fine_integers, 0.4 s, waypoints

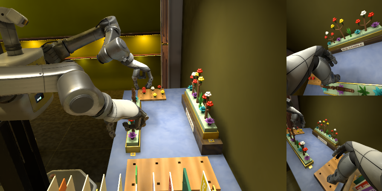R 569 -386 230, -6 33 -94, 91 40 8, 69, tips 12 9 134, 26 93 136, 7 93 135, -11 43 71. L 621 31 197, 0 -1 -100, -90 -44 0, 37, tips 14 -24 134, 26 -77 135, 7 -77 135, -11 -43 71. Base. Camera 640 -918 586, -2 91 -42, 100 0 -5
56887,-38639,22971,-15656,-24198,-3605,6855,1168,858,13414,2579,9316,13598,673,9349,13535,-1102,4320,7119,62150,3144,19663,26679,-16544,93,3658,1426,-2428,13400,2554,-7724,13507,705,-7688,13489,-1072,-4338,7114,0,0,0

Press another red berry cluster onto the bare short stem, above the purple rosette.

56890,-38637,22973,-15664,-24203,-3590,6873,1130,846,13408,2577,9330,13599,669,9340,13536,-1106,4396,7068,63798,17726,15812,26436,-16885,66,3681,1436,-2404,13402,2551,-7731,13505,702,-7695,13486,-1072,-4341,7050,-9,15,5
